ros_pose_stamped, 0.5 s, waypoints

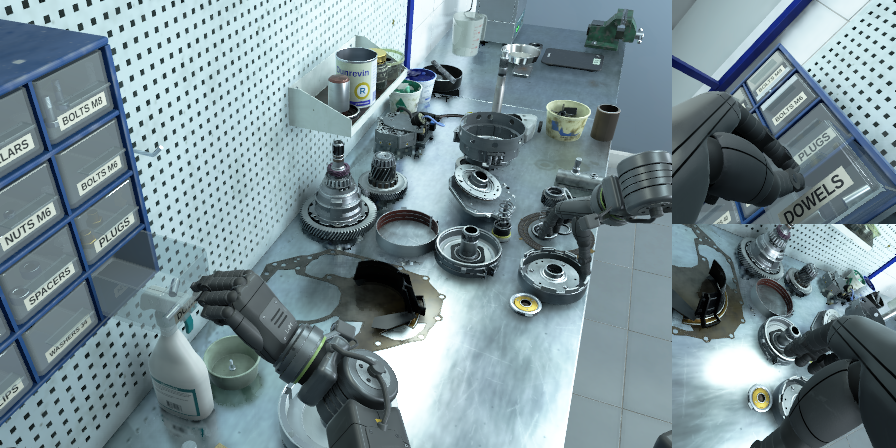R 448 8 300, 0 0 -100, 100 0 0, 81, tips 13 -10 103, 18 89 104, 3 90 105, -11 90 102, -24 88 86. L 396 573 445, 69 70 -17, -12 -12 -98, 0, tips 13 -35 105, 14 -44 105, 6 -37 53, -8 -34 48, -18 -35 43. Camera -138 622 909, 75 -30 -59, -37 -93 0
right_pose: {position: {x: 0.4479, y: 0.0078, z: 0.3000}, orientation: {x: 0.707, y: 0.707, z: -0.001, w: 0.000}}
right_gripper: {position: 0.0806}
right_thumb: {thumb_x: 0.0125, thumb_y: -0.0103, thumb_z: 0.1033}
right_index: {index_x: 0.0178, index_y: 0.0890, index_z: 0.1043}
right_middle: {middle_x: 0.0033, middle_y: 0.0896, middle_z: 0.1053}
right_ring: {ring_x: -0.0106, ring_y: 0.0899, ring_z: 0.1022}
right_little: {little_x: -0.0237, little_y: 0.0878, little_z: 0.0858}
left_pose: {position: {x: 0.3965, y: 0.5728, z: 0.4453}, orientation: {x: -0.709, y: 0.290, z: -0.244, w: 0.595}}
left_gripper: {position: 0.0000}
left_thumb: {thumb_x: 0.0127, thumb_y: -0.0345, thumb_z: 0.1045}
left_index: {index_x: 0.0142, index_y: -0.0438, index_z: 0.1049}
left_middle: {middle_x: 0.0057, middle_y: -0.0371, middle_z: 0.0533}
left_ring: {ring_x: -0.0079, ring_y: -0.0342, ring_z: 0.0476}
left_little: {little_x: -0.0183, little_y: -0.0352, little_z: 0.0427}

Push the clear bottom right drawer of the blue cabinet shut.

right_pose: {position: {x: 0.4481, y: 0.0079, z: 0.2999}, orientation: {x: 0.707, y: 0.707, z: -0.001, w: 0.000}}
left_pose: {position: {x: 0.4338, y: 0.6102, z: 0.4453}, orientation: {x: -0.709, y: 0.290, z: -0.243, w: 0.595}}
left_thumb: {thumb_x: 0.0163, thumb_y: -0.0629, thumb_z: 0.0888}
left_index: {index_x: 0.0193, index_y: -0.0186, index_z: 0.0901}
left_middle: {middle_x: 0.0057, middle_y: -0.0381, middle_z: 0.0522}
left_ring: {ring_x: -0.0080, ring_y: -0.0339, ring_z: 0.0482}
left_little: {little_x: -0.0180, little_y: -0.0349, little_z: 0.0432}
